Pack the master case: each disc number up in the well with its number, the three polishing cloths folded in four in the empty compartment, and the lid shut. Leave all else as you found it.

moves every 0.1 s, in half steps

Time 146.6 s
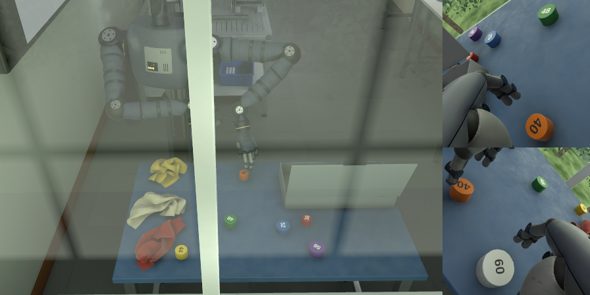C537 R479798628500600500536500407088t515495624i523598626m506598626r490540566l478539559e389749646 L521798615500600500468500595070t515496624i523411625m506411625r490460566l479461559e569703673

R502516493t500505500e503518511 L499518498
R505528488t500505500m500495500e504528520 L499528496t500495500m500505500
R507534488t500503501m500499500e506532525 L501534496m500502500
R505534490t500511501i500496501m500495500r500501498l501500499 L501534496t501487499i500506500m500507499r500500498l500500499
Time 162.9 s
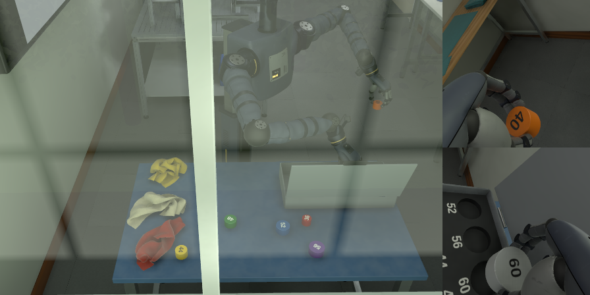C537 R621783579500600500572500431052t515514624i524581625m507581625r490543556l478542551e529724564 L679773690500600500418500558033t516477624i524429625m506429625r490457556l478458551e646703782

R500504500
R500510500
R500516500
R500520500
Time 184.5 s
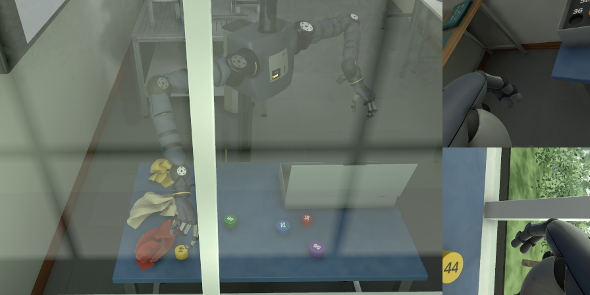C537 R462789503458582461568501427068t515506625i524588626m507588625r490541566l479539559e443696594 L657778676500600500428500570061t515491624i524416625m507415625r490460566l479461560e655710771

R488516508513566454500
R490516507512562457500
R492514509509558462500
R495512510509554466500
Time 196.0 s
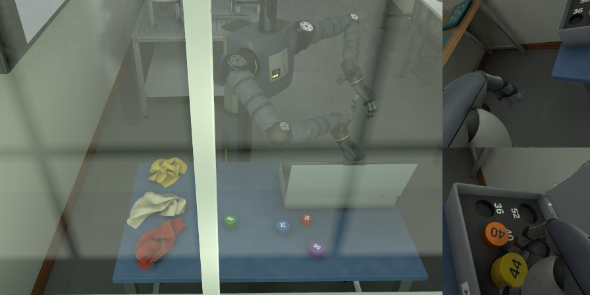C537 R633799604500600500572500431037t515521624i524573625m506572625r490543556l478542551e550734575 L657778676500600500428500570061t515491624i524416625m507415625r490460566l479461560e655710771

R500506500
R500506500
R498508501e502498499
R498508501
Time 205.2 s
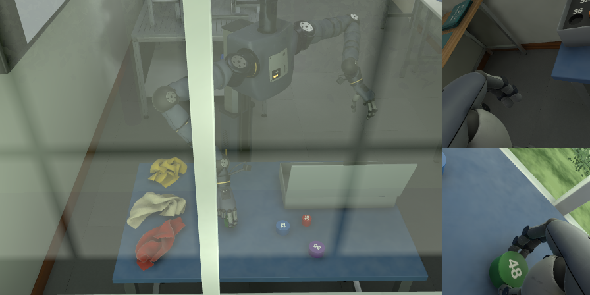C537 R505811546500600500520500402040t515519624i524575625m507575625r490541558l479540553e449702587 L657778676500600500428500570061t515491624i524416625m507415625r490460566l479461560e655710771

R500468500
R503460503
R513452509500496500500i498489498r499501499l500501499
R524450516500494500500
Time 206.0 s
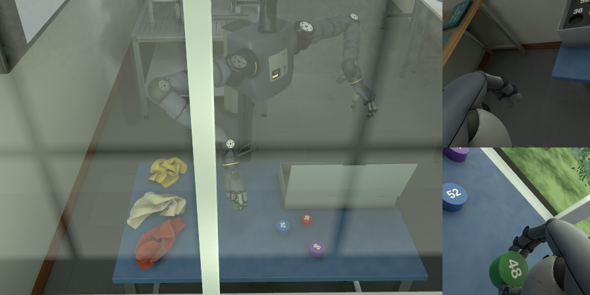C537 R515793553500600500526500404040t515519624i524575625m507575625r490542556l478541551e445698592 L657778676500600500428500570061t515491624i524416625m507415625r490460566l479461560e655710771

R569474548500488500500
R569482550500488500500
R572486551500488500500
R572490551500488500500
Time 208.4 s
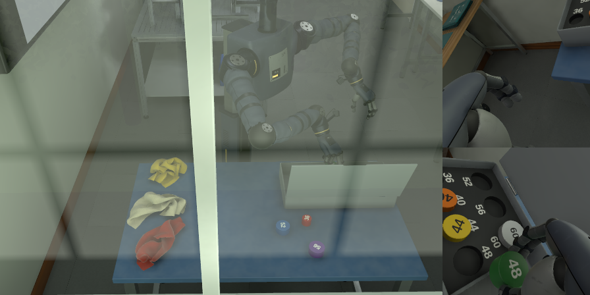C537 R610789599500600500556500417040t515519624i524575625m507575625r490542556l478541551e535729567 L657778676500600500428500570061t515491624i524416625m507415625r490460566l479461560e655710771

R545504526
R535502521
R525502515
R516500510
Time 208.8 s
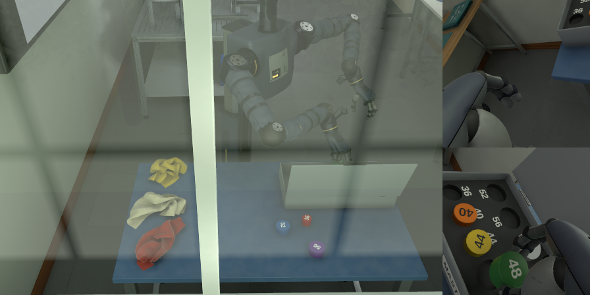C537 R618790604500600500556500417040t515519624i524575625m507575625r490542556l478541551e544732571 L657778676500600500428500570061t515491624i524416625m507415625r490460566l479461560e655710771

hold
hold
hold
hold
R500504500
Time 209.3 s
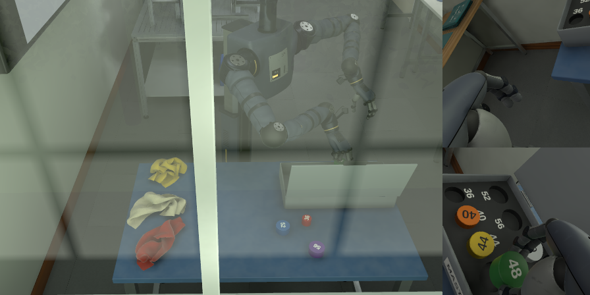C537 R619790604500600500556500417040t515519624i524575625m507575625r490542556l478541551e544732572 L657778676500600500428500570061t515491624i524416625m507415625r490460566l479461560e655710771

R500508500
R500510500502500501500
R500514500
R499518498502500501500
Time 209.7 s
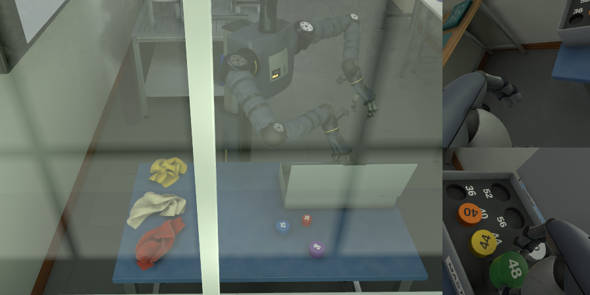C537 R619791604499600501556501417040t515519624i524575625m507575625r490542556l478541551e544733572 L657778676500600500428500570061t515491624i524416625m507415625r490460566l479461560e655710771

R498520499502500501500e498502501
R499520498502500501500
R500516500
R500512500502500501500
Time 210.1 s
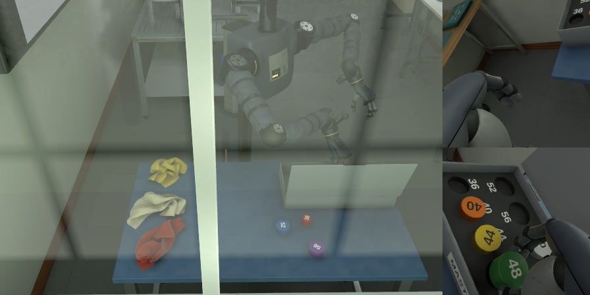C537 R619796604498600503556503418040t515519624i524575625m507575625r490542556l478541551e544734572 L657778676500600500428500570061t515491624i524416625m507415625r490460566l479461560e655710771

R500508500
hold
hold
hold
R500502500
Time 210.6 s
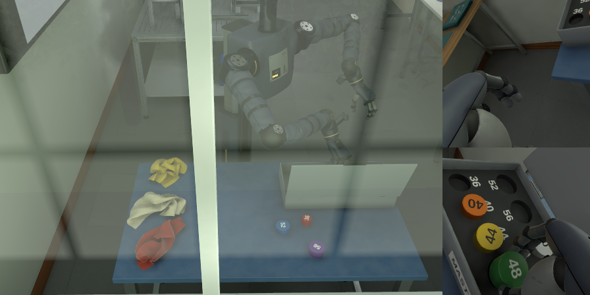C537 R619797604498600504556504417040t515519624i524575625m507575625r490542556l478541551e544735573 L657778676500600500428500570061t515491624i524416625m507415625r490460566l479461560e655710771

R499506498
R499508498
R499506498
R500506500
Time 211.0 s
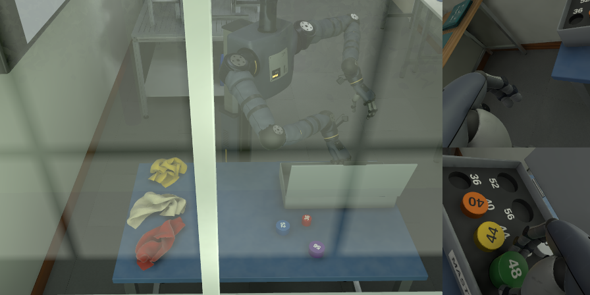C537 R619799604498600504556504417040t515519624i524575625m507575625r490542556l478541551e543735573 L657778676500600500428500570061t515491624i524416625m507415625r490460566l479461560e655710771

R500506500
R500506500
R498506501
R498506501
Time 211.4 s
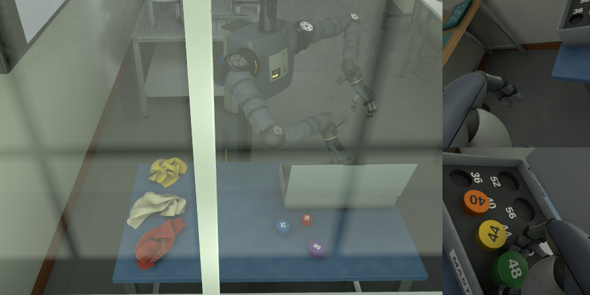C537 R619800604498600504556504417040t515519624i524575625m507575625r490542556l478541551e543736573 L657778676500600500428500570061t515491624i524416625m507415625r490460566l479461560e655710771

R500508500
R500508500
R498506501
hold
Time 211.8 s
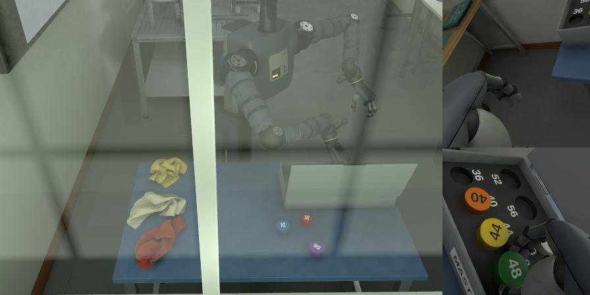C537 R619802604498600504556504417040t515519624i524575625m507575625r490542556l478541551e543737573 L657778676500600500428500570061t515491624i524416625m507415625r490460566l479461560e655710771

hold
Rt502517497i499491499m499492499r500501500
Rt501506499i500497499m500497499
R500502500t500499500i500501500m500501500r500499500
Rt500498500i500502500m501502500r500499500
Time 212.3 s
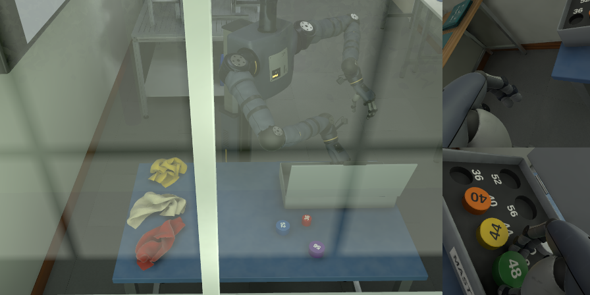C537 R619802604498600503556504417043t516518624i524576625m506575625r490542556l478541551e543737573 L657778676500600500428500570061t515491624i524416625m507415625r490460566l479461560e655710771

Rt500497500i500503500m500503500
Rt500497500i500504500m500504500
hold
Ri500503500m500503500
Ri500503500
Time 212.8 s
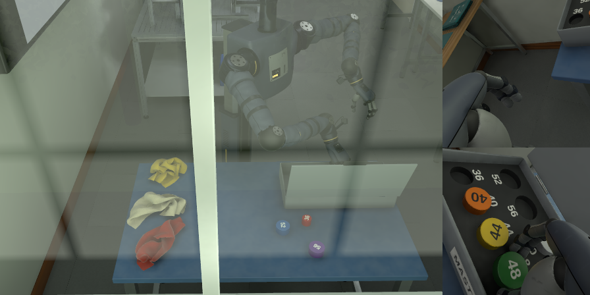C537 R619802604498600503556504417050t515514624i524580625m506580625r490542556l478541551e543737573 L657778676500600500428500570061t515491624i524416625m507415625r490460566l479461560e655710771

hold
Ri500503500
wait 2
R500494500i500501501
R500488500
R500478500i500498500m500499500r500499502l500499501
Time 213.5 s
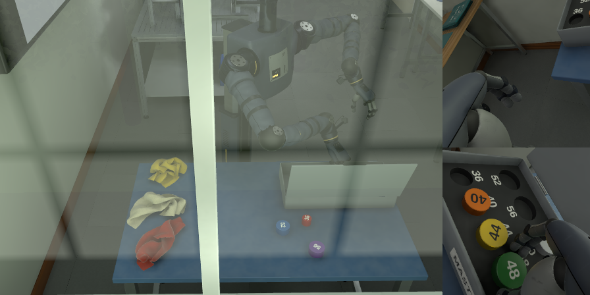C537 R619801604498600504556504418052t515514624i524582626m506580625r490542556l478541551e543737573 L657778676500600500428500570061t515491624i524416625m507415625r490460566l479461560e655710771

R498472499r500499504l500499503
R493466496l501497504e497478489
R486464494t500495500i500504500m500505500r500499506l501499505
R471470488t500489500i500510500m500511500
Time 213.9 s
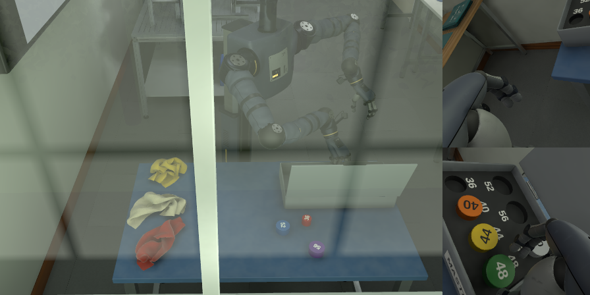C537 R617794603498600504556504417052t515513624i524581626m506580625r490540561l479539555e542733571 L657778676500600500428500570061t515491624i524416625m507415625r490460566l479461560e655710771

R457474482498500501500r500500504l500500502
R443482476498500499500i500506500r500500502l500500502
R433488472r500500502
R424492469498500499500l501500502e423480473
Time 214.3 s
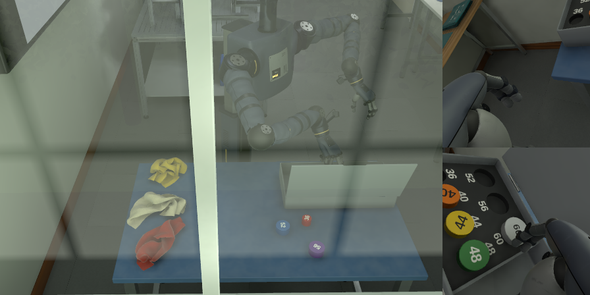C537 R608790599499600502556503417071t515503624i524590626m506590625r490540565l478539558e530730566 L657778676500600500428500570061t515491624i524416625m507415625r490460566l479461560e655710771

R419492466
R419494466498500499500
R417496468
R415498469
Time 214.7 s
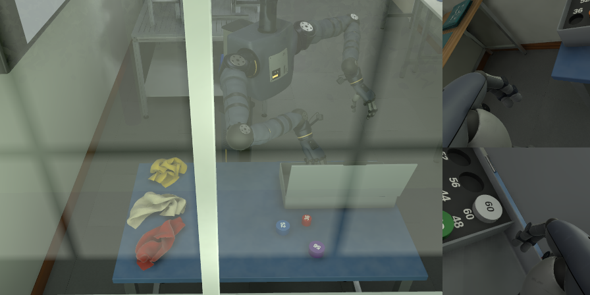C537 R591789592500600500556500417072t515503624i524590626m506590625r490540566l479539559e511726562 L657778676500600500428500570061t515491624i524416625m507415625r490460566l479461560e655710771

R416500471e402470500
R417502473
R417502475
R413504476500500500500
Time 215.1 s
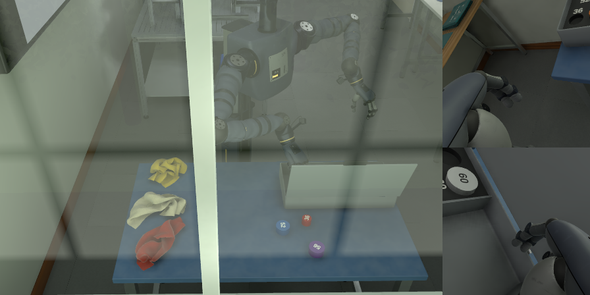C537 R570789585500600500556500417072t515503624i524590626m506590625r490540566l479539559e489720564 L657778676500600500428500570061t515491624i524416625m507415625r490460566l479461560e655710771

R415502475
R415502475
R415504475
R420506472500498500500
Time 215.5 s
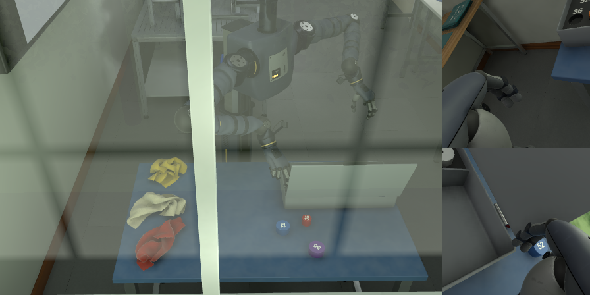C537 R552789579500600500556500417072t515503624i524590626m506590625r490540566l479539559e467712572 L657778676500600500428500570061t515491624i524416625m507415625r490460566l479461560e655710771

R427506466500496500500
R439506458500494500500
R453508447500492500500
R470510436500488500500
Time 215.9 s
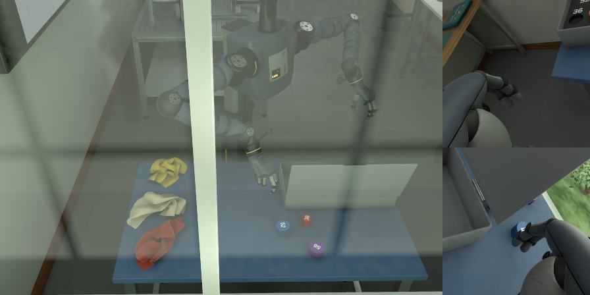C537 R539791570500600500560500420072t515503624i524590626m506590625r490540566l479539559e453704583 L657778676500600500428500570061t515491624i524416625m507415625r490460566l479461560e655710771

R484514427500484500500
R495516420500482500500
R505514419500482500500
R514514427500484500500
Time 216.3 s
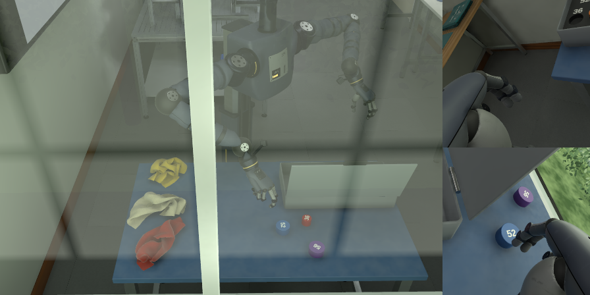C537 R537794555500600500569500427072t515503624i524590626m506590625r490540566l479539559e453703583 L657778676500600500428500570061t515491624i524416625m507415625r490460566l479461560e655710771

R521516437498486501500
R529516450498488499500
R534516461499492498500
R541516471500494500500
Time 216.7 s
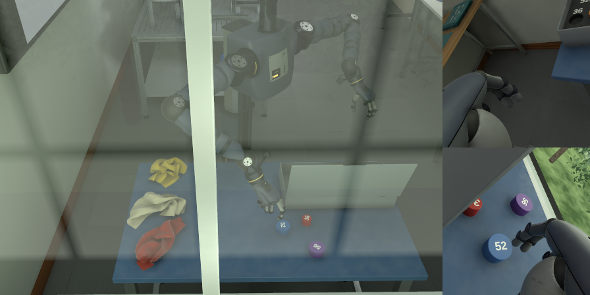C537 R543798542500600500576500435072t515503624i524590626m506590625r490540566l479539559e459707578 L657778676500600500428500570061t515491624i524416625m507415625r490460566l479461560e655710771

R546516478500496500500
R540514482498496501500
R533512486e533508478
R526510490500498500500e526506484
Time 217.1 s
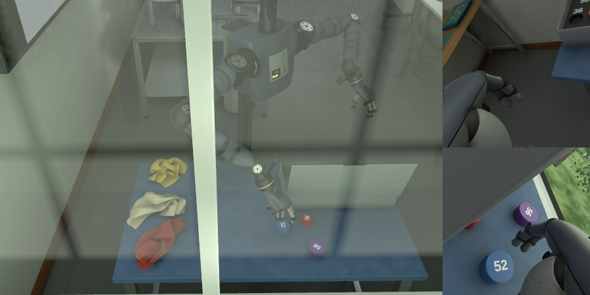C537 R551801538500600500578500437072t515503624i524590626m506590625r490540566l479539559e466711572 L657778676500600500428500570061t515491624i524416625m507415625r490460566l479461560e655710771

R519504492
R507504496
R504500499
hold
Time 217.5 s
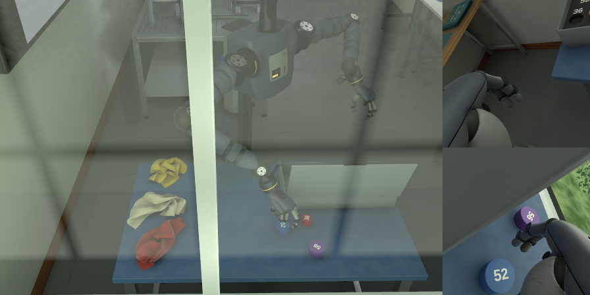C537 R555802537500600500578500438072t515503624i524590626m506590625r490540566l479539559e469712571 L657778676500600500428500570061t515491624i524416625m507415625r490460566l479461560e655710771

hold
R498508501t500502500m500499500
R498518501t500510500i500497500m500496500r500501499l500500499
R498528501t500503500i499500500m500499500r500501500l500500501
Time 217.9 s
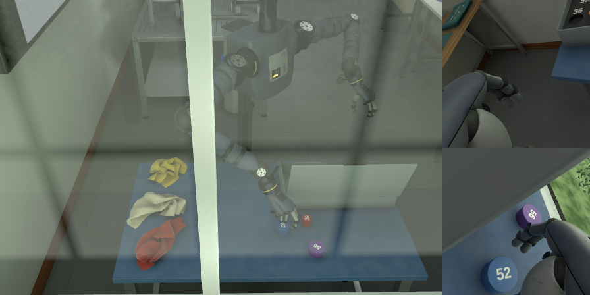C537 R554804537500600500578500438069t515506624i524590626m506589625r490540566l479539559e469713571 L657778676500600500428500570061t515491624i524416625m507415625r490460566l479461560e655710771

R498532501t500510500i500495500m500494500r500500499l500500499
R498530501t500497500i500499500m500499500r500500501l500500501
R498526501
R501518502m500502500
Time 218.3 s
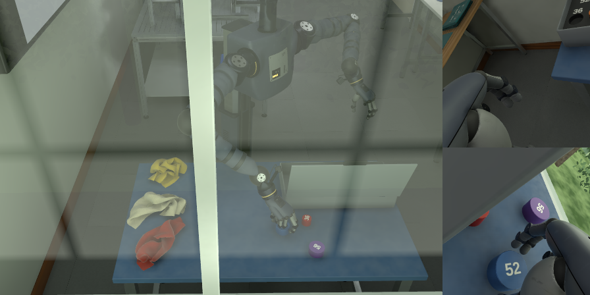C537 R554811537500600500578500438064t515507625i524587626m506586625r490540566l479539560e471716570 L657778676500600500428500570061t515491624i524416625m507415625r490460566l479461560e655710771

R500512500
R500506500
hold
R500500500
hold
Rt500504500i500497500m500496500
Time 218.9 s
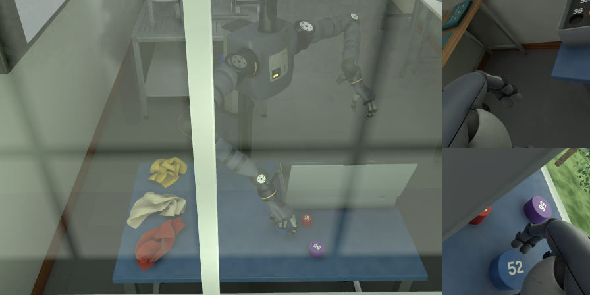C537 R554812537500600500578500438066t515506624i524587626m506587625r490540566l479539560e472717570 L657778676500600500428500570061t515491624i524416625m507415625r490460566l479461560e655710771

Rt500512500i500489500m500488500
Rt500512500i500489500m500488500
Rt500511500i500489500m500493500
Rt500498500i500498500m500502500
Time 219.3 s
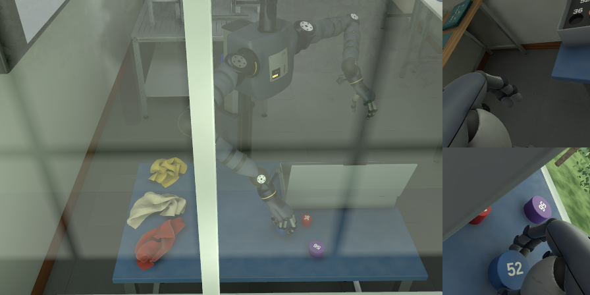C537 R554812537500600500578500438047t515515625i524578626m506578625r490540566l479539560e472717570 L657778676500600500428500570061t515491624i524416625m507415625r490460566l479461560e655710771

Rt500506499i500497499m500496499r500500499l500500499
Rt501515498i499493499m500492498r500500497l501500497
Rt501522496i499490498m500489497
Ri499490498r500500497l501501497
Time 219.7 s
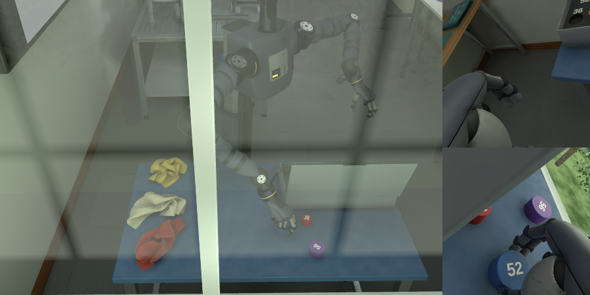C537 R554812537500600500578500438045t515516624i524577625m507577625r490540564l479539557e472717570 L657778676500600500428500570061t515491624i524416625m507415625r490460566l479461560e655710771

Rt502522495i499488498m499488497r500500497l501500497
Rr500500497
Rr500500497l500500498
Rm500489498r500500497l500500498
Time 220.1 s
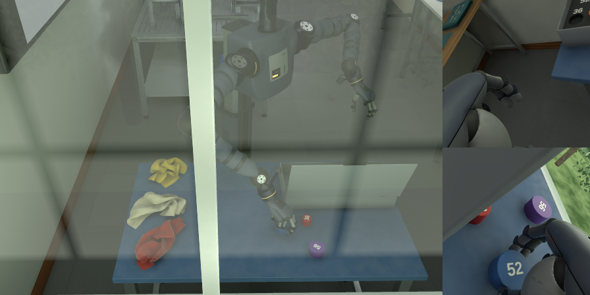C537 R554812537500600500578500438045t516516624i524576625m506576625r490540560l479539554e472717570 L657778676500600500428500570061t515491624i524416625m507415625r490460566l479461560e655710771

hold
R500492500t501522496r500501497l500501498
R500482500
R496472501
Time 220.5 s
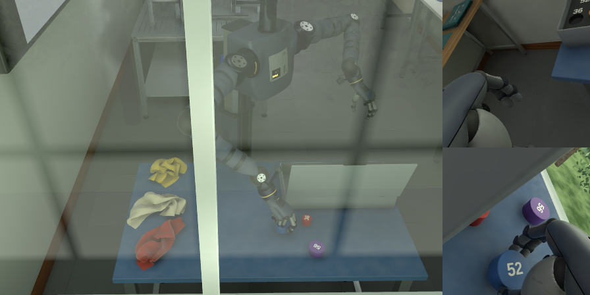C537 R554810537500600500578500438045t515516624i524576625m506576625r490541557l479540552e471716570 L657778676500600500428500570061t515491624i524416625m507415625r490460566l479461560e655710771

R491464505
R480456508m500489497r499501499l500501499
R471452513500502500500
R460450520500506500500
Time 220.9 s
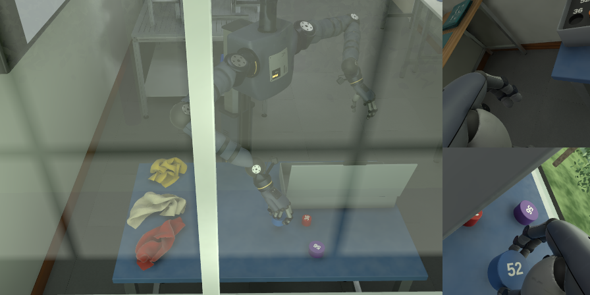C537 R549800539500600500578500437045t515516624i524576625m506576625r490542556l478541551e465711573 L657778676500600500428500570061t515491624i524416625m507415625r490460566l479461560e655710771

R452454529500506500500r500502499l500501500
R451462540500508500500
R457468553500512500500
R467472564500516500500
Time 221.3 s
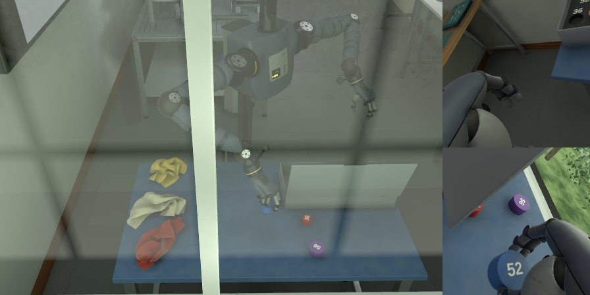C537 R539792549500600499572499431045t515516624i524576625m506576625r490543556l478542551e454704581 L657778676500600500428500570061t515491624i524416625m507415625r490460566l479461560e655710771

R478476573502516499500
R489482581502518501500e479492521
R500486584501520502500e492504507
R515488577500518500500
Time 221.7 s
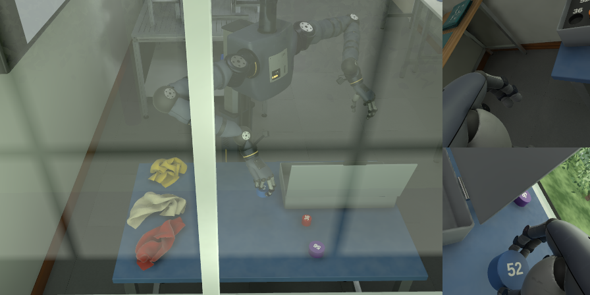C537 R537789564500600500563500423045t515516624i524576625m506576625r490543556l478542551e450702586 L657778676500600500428500570061t515491624i524416625m507415625r490460566l479461560e655710771

R528488567500514500500
R544494556502510501500
R558496545502506501500
R573496534e583538437
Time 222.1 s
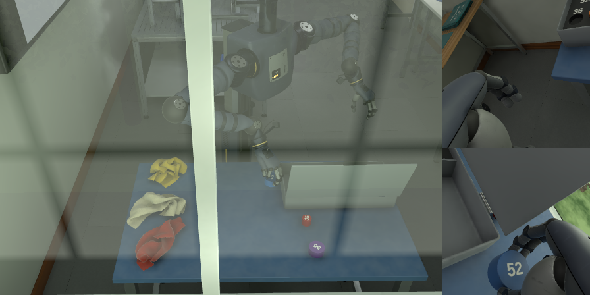C537 R547787577500600500556500417045t515516624i524576625m506576625r490543556l478542551e458708578 L657778676500600500428500570061t515491624i524416625m507415625r490460566l479461560e655710771

R583496527
R589496523
R587500526
R587498526
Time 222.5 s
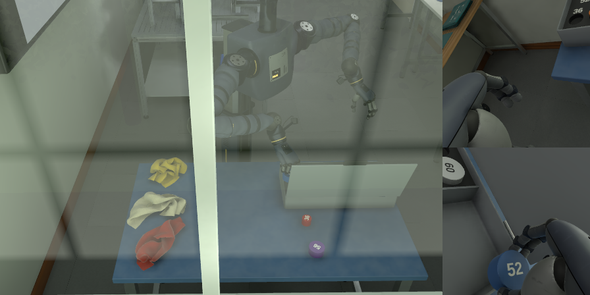C537 R566786583500600500557501418045t515516624i524576625m506576625r490543556l478542551e480716566 L657778676500600500428500570061t515491624i524416625m507415625r490460566l479461560e655710771

R587498524
R588496522
R589496517e605518487
R589498513e600512493
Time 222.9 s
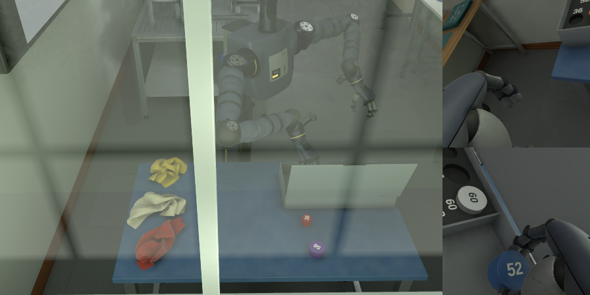C537 R585786587500600501557501418045t515516624i524576625m506576625r490543556l478542551e503722561 L657778676500600500428500570061t515491624i524416625m507415625r490460566l479461560e655710771

R590498506e592510500
R589498503e583508504
R589498498499498498500e578504508
R588498494
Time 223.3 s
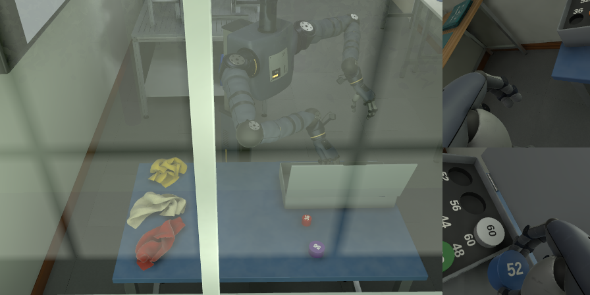C537 R605786588500600500557501418045t515516624i524576625m506576625r490543556l478542551e522724562 L657778676500600500428500570061t515491624i524416625m507415625r490460566l479461560e655710771

R589498492
R590498494
R590500494
R587498491498498499500e568498523
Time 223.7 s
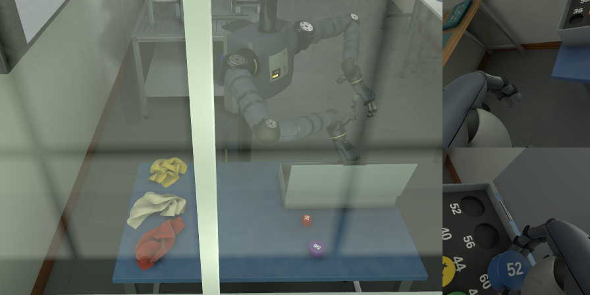C537 R624786586500600500557501418045t515516624i524576625m506576625r490543556l478542551e538725567 L657778676500600500428500570061t515491624i524416625m507415625r490460566l479461560e655710771

R583500490e564494525
R576502490
R570504489
R563506487
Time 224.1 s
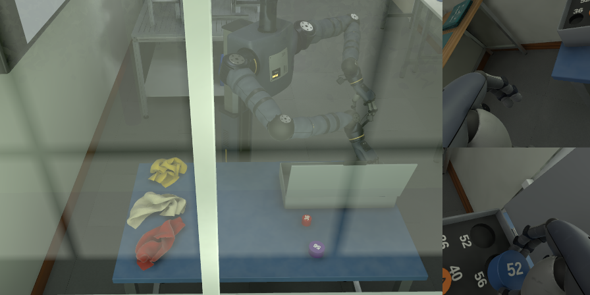C537 R641786584500600500558500419045t515516624i524576625m506576625r490543556l478542551e551725573 L657778676500600500428500570061t515491624i524416625m507415625r490460566l479461560e655710771

R558508485
R556510483
R551510483
R543510485e532498524
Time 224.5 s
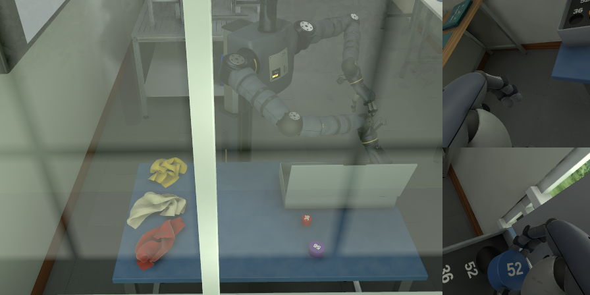C537 R653789581500600500558500419045t515516624i524576625m506576625r490543556l478542551e560726579 L657778676500600500428500570061t515491624i524416625m507415625r490460566l479461560e655710771

R536508487
R526504490
R519502494
hold
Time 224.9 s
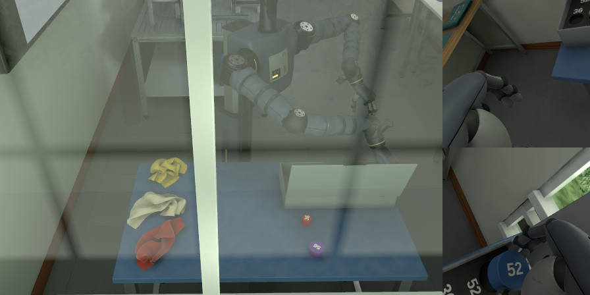C537 R658790579500600500558500419045t515516624i524576625m506576625r490543556l478542551e565726583 L657778676500600500428500570061t515491624i524416625m507415625r490460566l479461560e655710771

R502500499
hold
hold
R500502500
R500506500
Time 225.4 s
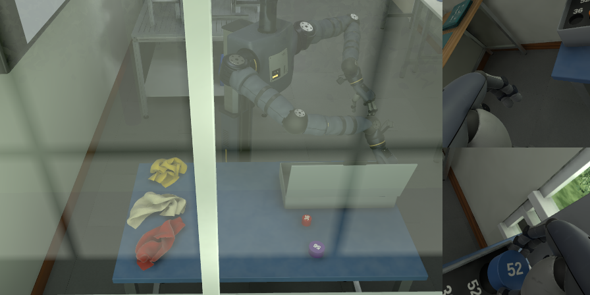C537 R658790579500600500558500419045t515516624i524576625m506576625r490543556l478542551e565726583 L657778676500600500428500570061t515491624i524416625m507415625r490460566l479461560e655710771

R500510500501502502500
R499514498501504502500
R499518498501506502500
R498522499499506502500
